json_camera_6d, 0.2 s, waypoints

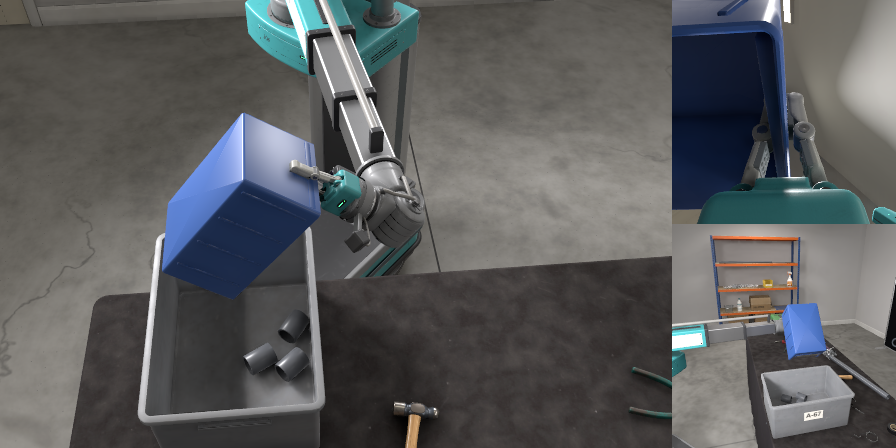R -59 -75 1027, -79 -35 -51, 61 -56 -56, 3. Camera 1237, 0 -66 -75
{"arm": {"position": [-0.059, -0.075, 1.027], "rotation": [0.090, 0.748, -0.658, 0.609, -0.564, -0.558], "gripper": 0.003}}

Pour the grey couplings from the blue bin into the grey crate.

{"arm": {"position": [-0.059, -0.093, 1.007], "rotation": [0.090, 0.748, -0.657, 0.603, -0.566, -0.562], "gripper": 0.001}}
